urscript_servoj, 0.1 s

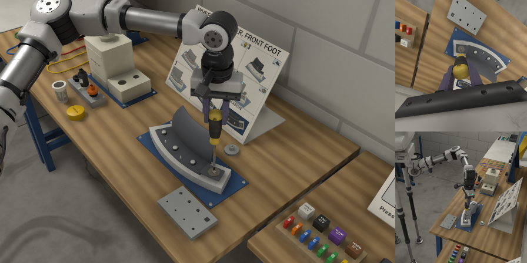R joints -15 110 87 96 70 90 -100, 659 -299 228, 0 0 -100, -30 95 0, 31. Torso joints 683. Base. Camera 1 -598 814, 67 35 -66, 46 -89 0
servoj([-0.2602, 1.9156, 1.5226, 1.6813, 1.2239, 1.5792, -1.7381])
rq_move(183)
set_torso([0.683])
set_base([0.000, 0.000, 0.0000])

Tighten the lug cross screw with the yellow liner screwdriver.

servoj([-0.2575, 1.9276, 1.5327, 1.6796, 1.2166, 1.5733, -2.2304])
rq_move(204)
set_torso([0.682])
